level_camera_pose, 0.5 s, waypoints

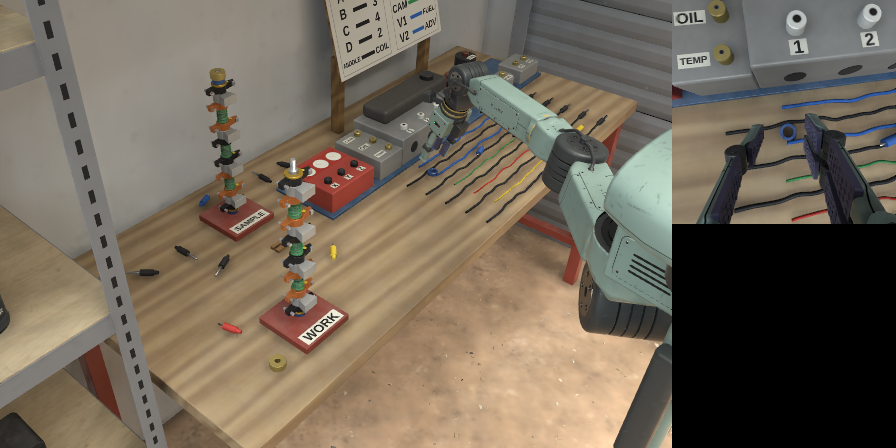R 241 880 1448, -20 93 31, 75 -6 65, 46. Base. Camera 1674, 0 61 79, 100 0 0
R560720612480593531575494565046 B500500500

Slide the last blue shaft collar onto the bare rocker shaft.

R561722614481593533578493563046
